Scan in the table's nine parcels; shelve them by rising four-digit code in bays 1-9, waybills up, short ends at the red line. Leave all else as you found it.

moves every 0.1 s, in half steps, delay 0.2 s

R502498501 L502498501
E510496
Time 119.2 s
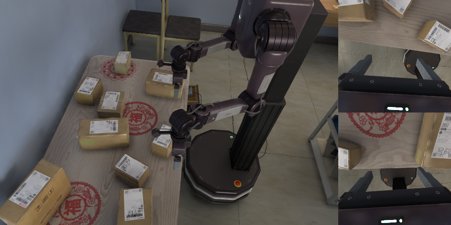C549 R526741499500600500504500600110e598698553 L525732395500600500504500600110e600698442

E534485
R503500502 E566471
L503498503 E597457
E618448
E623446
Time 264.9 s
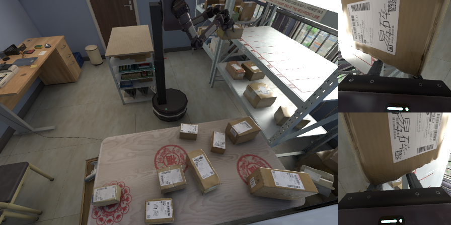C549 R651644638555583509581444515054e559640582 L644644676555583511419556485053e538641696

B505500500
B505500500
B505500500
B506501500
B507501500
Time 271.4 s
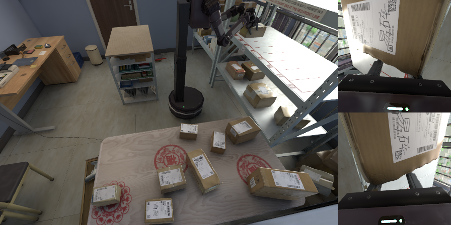C549 R712644649555583509582444515054e619640593 L705645687555583510418556485053e599641707

hold
hold
hold
hold
R486512554501502496500 L503510517500502498500
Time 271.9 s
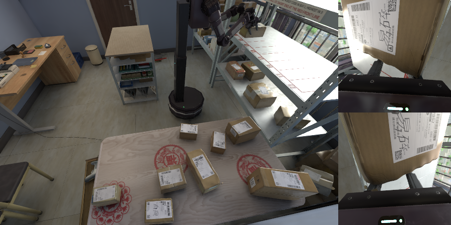C549 R712644649555583509582444515054e619640593 L705644687555583511418556485053e599641707

R489534587501506496500 L508534550500506498500
R504544594499506496500 L523544557500506498500
R520540583501504496500 L537540545500504498500
R535530557501502496500 L550528519
R543516534 L556516495502500498500
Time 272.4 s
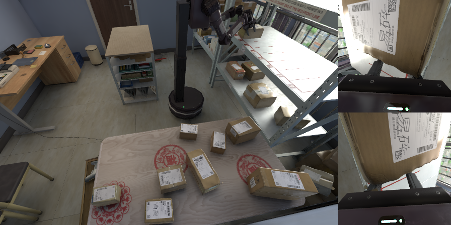C549 R712652660555583506582444512054e623637594 L707652698556583508418556488053e595643708

R541506523 L552506483
R531502522 L540502481
R512502522 L521502481
R496506522 L507506481
R490512521 L499514480
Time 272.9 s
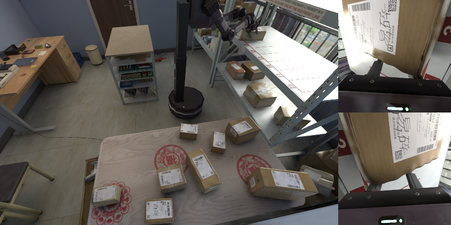C549 R725659665555583505583445511054e629631601 L720660703555583508418556490053e603637711

R493516519 L501518480
R493514519 L501516480
R493514519
hold
hold
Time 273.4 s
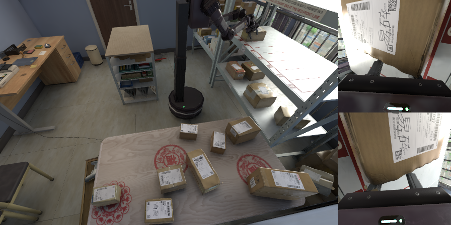C549 R725661665557582506581443510054e630631601 L721661704557582508419557490053e603637712

R495512519498498500513 L503512480502500500514
hold
hold
hold
hold
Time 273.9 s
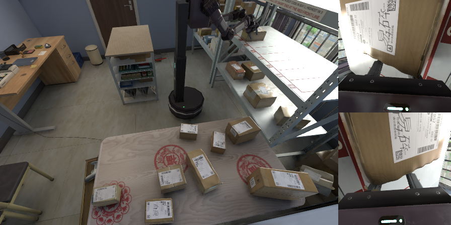C549 R725661665557582507582443510054e630631601 L721661704556582507418557490053e604637711

R494506521
hold
hold
R494502513 L500504486
R495498503 L499500496500500498500
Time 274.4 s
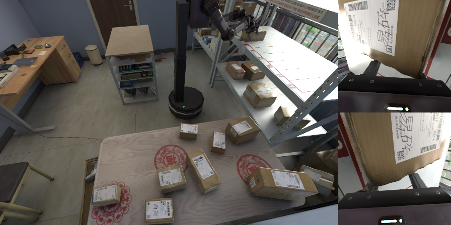C549 R725662665556582507582443511066e629631601 L721662704556583508418556489066e604637711

R497494491 L497496508
R499490482 L495490517
R500488478 L494488521
R496492487
hold
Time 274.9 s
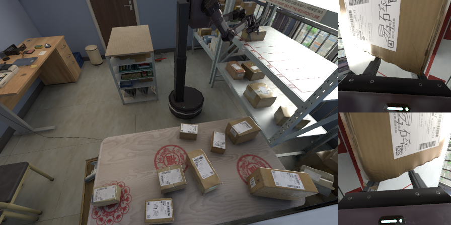C549 R726661663556582507582443511067e629632599 L721661706556582507418557489067e603637712

hold
L498498500
hold
hold
R496498497 L496496497
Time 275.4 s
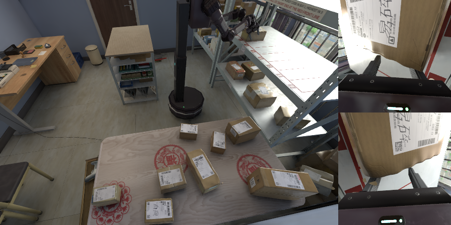C549 R726661662557582506581443511067e629632598 L721661707556582508418557489067e602637712

hold
R496498497
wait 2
R479496482 L461494501
R461494467 L424492507
R452494461 L405490508
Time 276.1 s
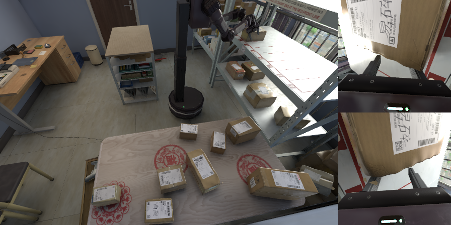C549 R726661662557582506581443511067e629632598 L720661707556582508418557489067e602637712

R452494461 L406490506
R450500459 L410494494
R447508452 L416498479
R444518446 L427502453
R439526441 L435504430
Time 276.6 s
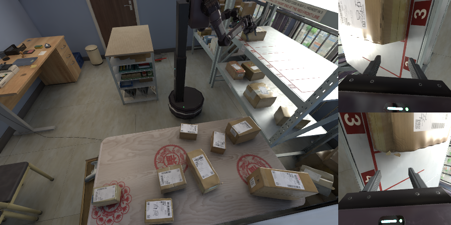C549 R713659652557582507581443511067e620640588 L697658708557582508419557490067e584647709

R438528438500502498500 L441504417500500498500
R438530438 L446506413
R440530439500500498500 L452514413500500498500
R444530437501500496473 L460522412501500496473
R450532435501500492500e437486420 L474534414501500492500
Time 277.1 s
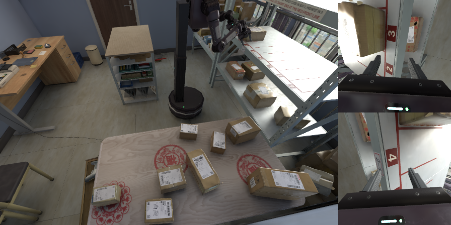C549 R697666636558581506581442510067e603646572 L680660690558581508419558489067e571649717

R457530434502500488500e444472411 L488548419502500488500
R465526435500500486500e457460409 L500558429500500486500
R473520443501500484500 L511560439500500486500
R482512464502498488500 L511542461502500490500
hold
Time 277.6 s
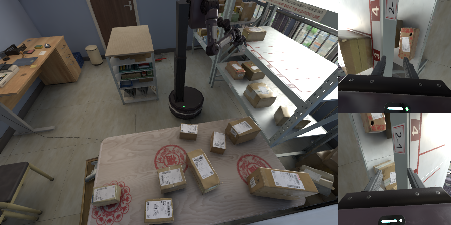C549 R685674620564577507576436510061e587640548 L674669669563577510424564490042e588635737

hold
hold
hold
hold
hold
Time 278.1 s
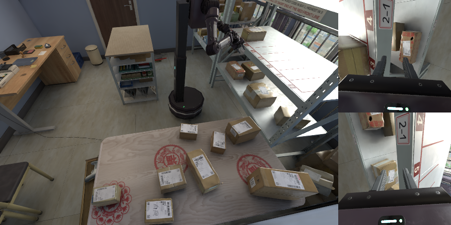C549 R682676614568572509572431510040e585635541 L676676663568573511428569490040e597630737

hold
hold
R498500502 L497500504
hold
hold
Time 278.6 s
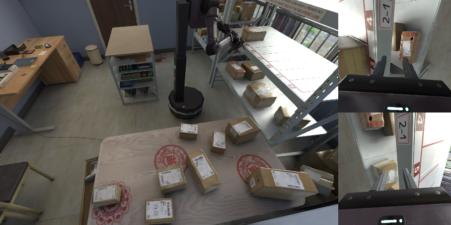C549 R682676614568573509572431510040e585636541 L676676662568573511428568490040e597630737

hold
R498498502
B501497497
B502492492
B503487486
B503482482
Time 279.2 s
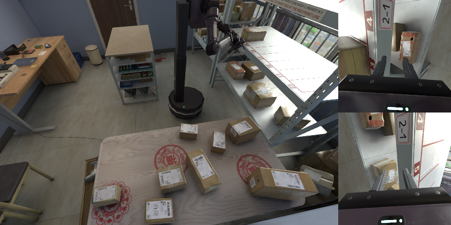C549 R682676613568573508572431510040e585636541 L676676662568573510428569491040e597630736

B504478478
B505474473
B506469468
R498500500 B506465464
B506461461
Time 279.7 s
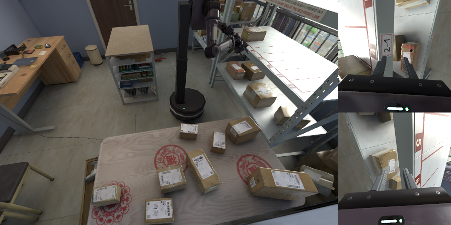C549 R684676594569573503572431504040e581636529 L681676643568573505427568496040e608630723

B507458457
B508454453
B508451450
B508448447
B508446444
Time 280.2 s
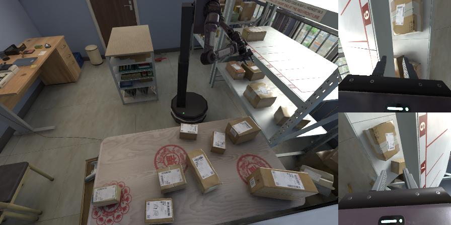C549 R681676547568573491572431491040e570636504 L687676596568573493428568509040e627630691

B509443441
B509441439
B509439437
B510437436
B510436435
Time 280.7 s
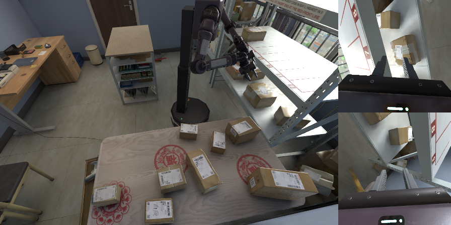C549 R665676490564573476568431475040e548636473 L682676536565573478431568525040e645630644

B509435434
B509434432
B510434432
B510435433
B510435434
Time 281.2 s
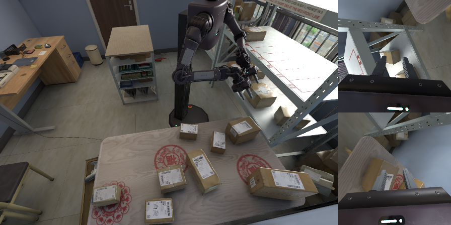C549 R636676437557573462561431460040e515635445 L663676478558573464439568540040e652630585

B509436435
B509438436
B509439437
B509441439
B509443441
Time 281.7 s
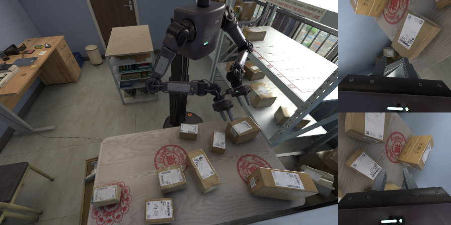C549 R586676383545573448547431445040e475635426 L623676415546573449453568555040e644630527

B509446444
B508448447
B508451450
B508454453
B507457456
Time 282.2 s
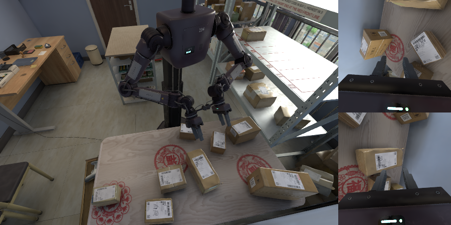C549 R542677354533573440536431437040e438636418 L585676378535573441464568564040e625630479

B506461461
B506465465
B506470468
B505474472
B504478478
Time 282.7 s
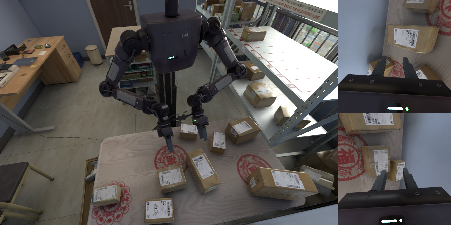C549 R499676337522573435524431431040e410636417 L545676353524573436476568569040e604630448

B504483483
B503487487
B502492491
B500496496
hold
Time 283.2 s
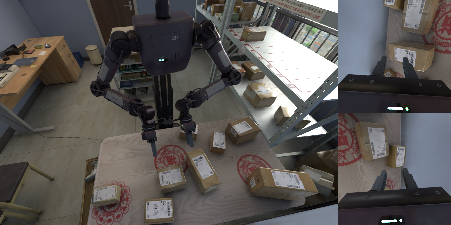C549 R480676332517573433519431430040e397636419 L528676344519573434481568570040e592630433

hold
hold
hold
R499538477 L497538476
R498576453500502500500 L496576451500502500500
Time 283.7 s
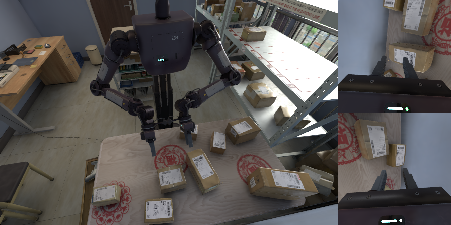C549 R480676332517573433519431430040e395636419 L527676344519573434481569570040e591630432

R496590444 L499590443
R496588444 L499588443499502502500
R497588449500502500500 L496588444
R496580453 L496582451
R498548472 L498548472498502499500
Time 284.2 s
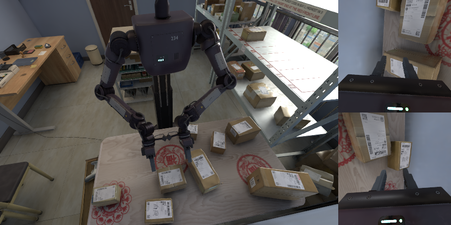C549 R479697318516573433518431429040e402640415 L526697330518573434482568571040e583631425

L500514494
hold
hold
hold
R500500500
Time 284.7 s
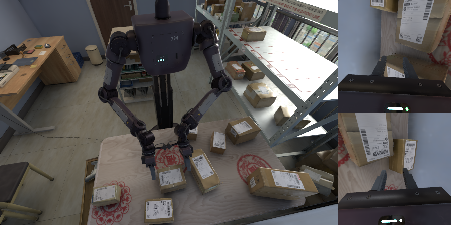C549 R478706313516573433517431429040e408642412 L526706325518572433483569570040e576632421

R501500498 L500500500
R500500500 L502500501
hold
L501498502
hold
hold
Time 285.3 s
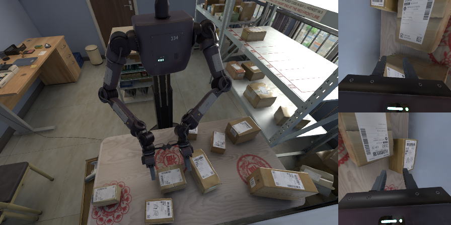C549 R478707313516573433517431429040e408642412 L526706325518573434483569571040e575632421

R501526502 L501528502
R501554504 L501556504501500502500
R503562505499500502500 L501562504
R501554502 L501554502
R501552502 L501550502
R501550502 L501550504
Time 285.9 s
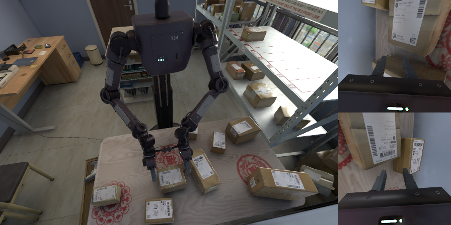C549 R478716313515573433518431429040e412643411 L526716325517573434482568571040e571634421

R501548504 L499552504
R501546504 L499546502
R511528505 L489526501
R519506506 L481506500
R524498510 L478498497
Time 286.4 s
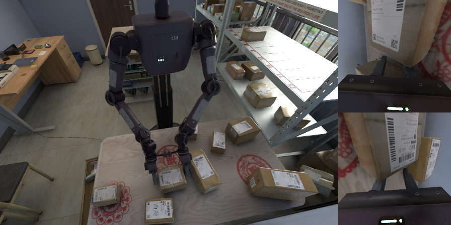C549 R478729313515573433518431429040e419645409 L526729325517573434482568571040e560637420

R522498509 L482498499
R522498509 L480496498
R522498509
hold
hold
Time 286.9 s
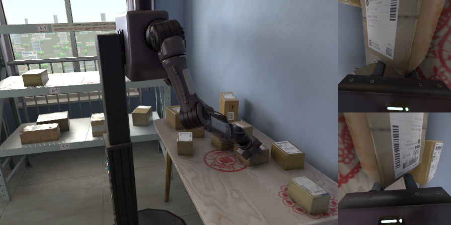C520 R611667527566573518569431522040e519581462 L598667569565573522430568479040e501572595

R491470520 L502468482
R490438522 L502436484
R491410524 L501408485
R488396527503496499500 L498394489499500497500
R486390538503494499500 L495388496499496497500e495480556
R487394548503492499500 L489390507498494499500
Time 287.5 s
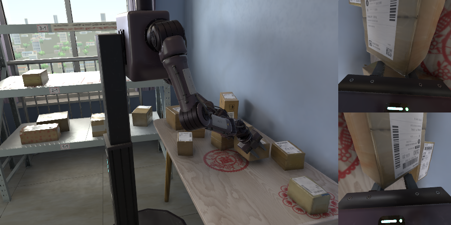C520 R611656527566573518570432522040e518580457 L598656569564573522430568479040e500571605

R486396557503490499500 L488392515498492499500
R484396560503490499500 L487396519498490499500
R484396562503488499500 L484396520498490499500
R483396564503488499500e507510532 L484394522498490499500
R481398563503488499500 L484394522498490499500
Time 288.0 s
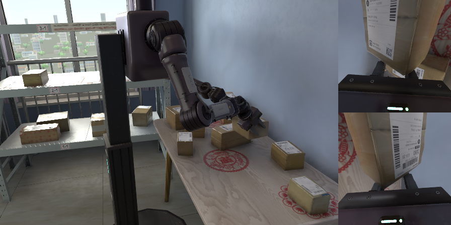C520 R610629535564573522568432526040e519577452 L594629576563573526432568474040e494567621

R481398563503488499500 L484396522498490499500
R481398563503488499500 L485396522498490499500
R481404559503490497500 L487402519498490499500
R482438543503492497500 L492436505
R486474527
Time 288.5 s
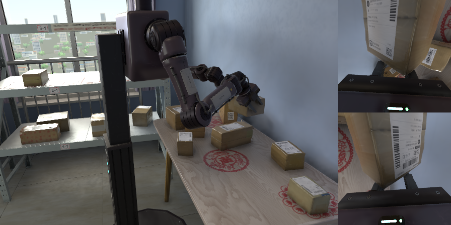C520 R608602548561574528566433533040e520581462 L589602587561573531434568468040e485568626

R487492517
hold
L504492482
L502490484
R486484516e509486499 L502482484e515490488
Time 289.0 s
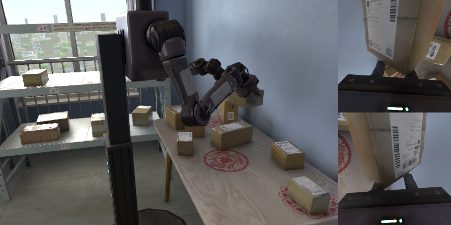C520 R608595551561574530565432534040e520582468 L588595590560573533435568466040e483570625

R486468516e509470499 L502466484e515474488
R486454514e508458501 L504452482e513464488
R486450514e508456501 L502450482e512462485
R486454516e509456499 L502454482e513462488
R486466516e510464497 L502466484e512470490
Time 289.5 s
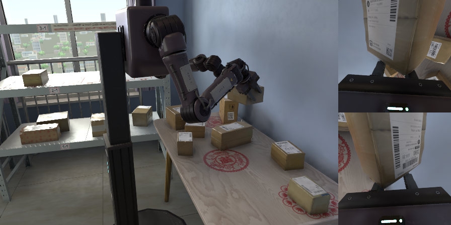C520 R608590551561573530565432534040e520577468 L588590590560573533435568467040e484565625

Re510482497 Le512488490
hold
hold
hold
hold
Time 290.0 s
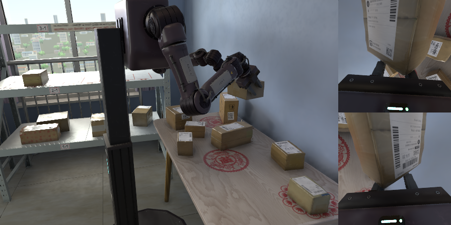C520 R608584551561573530565432534040e520570467 L588584590560573533435568467040e484558626

L502492482
B500501502
B501502504
B502503507
B502504510
B503505512
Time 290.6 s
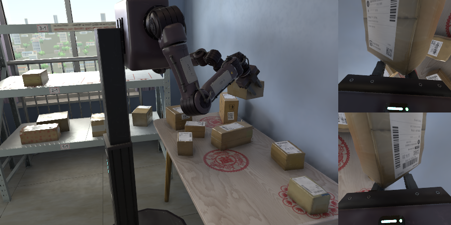C520 R608584552561573531565432534040e521570468 L587584591560573533435568466040e483558626

B503506513
B503507515
B503508516
R485494515 B504507516
L503492484 B504507516
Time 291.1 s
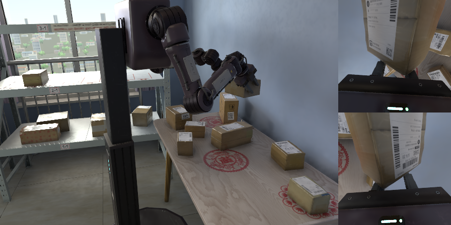C520 R607584563559573533563432537040e524570474 L585584600558573536437568463040e479558630

B504507516
B503507515
B503506513
B503505512
B502504510
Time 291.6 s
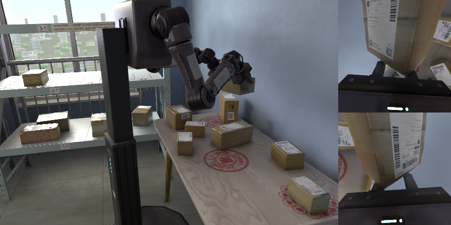C520 R605584576557573537561432541040e527570483 L581584612556573539439568459040e473558636

B501503507
B501502504
hold
B500501502
B501502504
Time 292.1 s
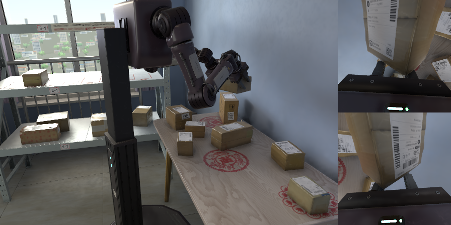C520 R603584583556573539559432543040e529570487 L578584619555573541441568457040e470558638

B502503506
B502504509
B502505511
B503506513
B503507514
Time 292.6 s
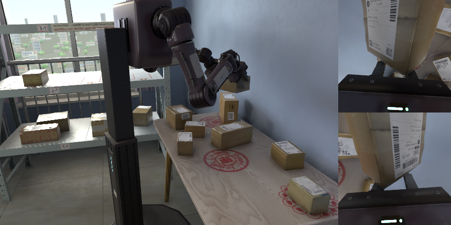C520 R602584587555573540559432544040e530570490 L576584622554573542442568456040e468558640

B503507516
B504507516
B504507516
B504507516
B503507515
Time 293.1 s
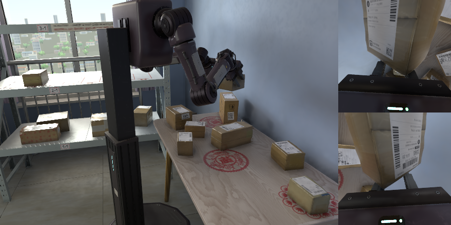C520 R599584599553573543556432548040e532570498 L571584633551573545444568453040e462558644

B503506514
B503505512
B502505510
B502504508
B501502506
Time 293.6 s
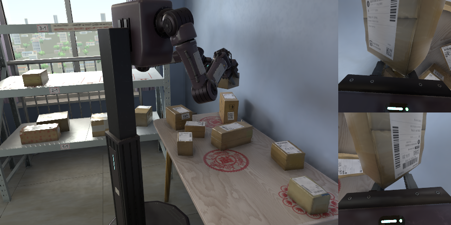C520 R595584611550573546553432551040e534570506 L565584643549573548447568450040e456558648

hold
B500501501
B501502503
B501503505
B502503508
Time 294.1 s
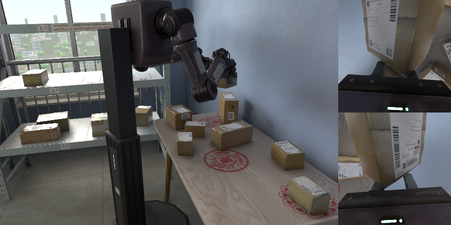C520 R594584615549573547552432552040e535570509 L563584646548573549448568449040e453558649

B503504511
B503506513
B503507514
B503507515
B504507516
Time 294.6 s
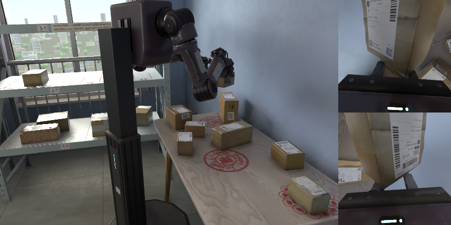C520 R591584621548573548551432553040e535570514 L560584651546573550449568448040e450558651

B504507516
B503507516
B503507515
B503507514
B503506513
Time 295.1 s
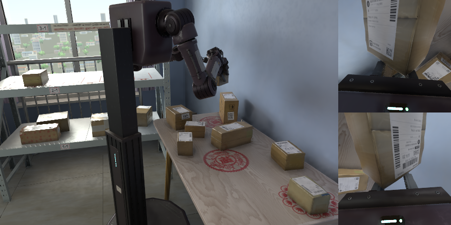C520 R585584634545573551547432556040e536570523 L552584662543573553453568444040e442558655

B503505511
B502503509
B501502506
B501502504
hold
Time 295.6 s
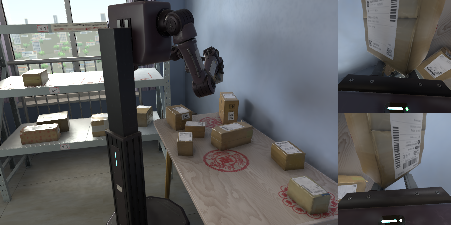C520 R580584643542573553544432558040e537570530 L546584670541573555456568442040e437558657

B500501502
B501502504
B502503507
B502504510
B502505512
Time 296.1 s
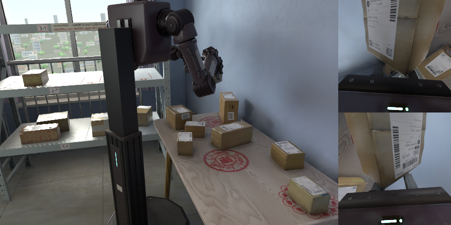C520 R579584645542573554544432559040e537570532 L544584671540573556456568442040e435558658

B503506513
B504507515
B504507516
B504507516
B503508516
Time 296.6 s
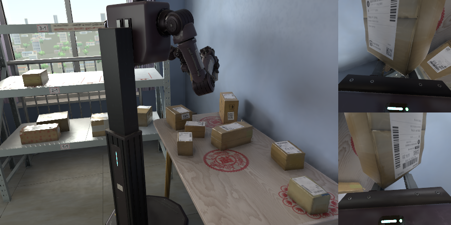C520 R574584654539573556541432561040e537570539 L538584678537573557459568440040e429558660

B503507516
B503507515
B503506513
B503505511
B502504510
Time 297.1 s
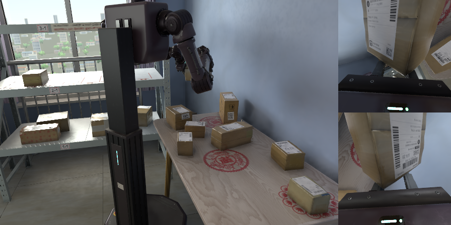C520 R566584665536573558537432563040e537570548 L529584687534573560463568437040e422558662

B502503507
B501502504
hold
B500501502
B501502504
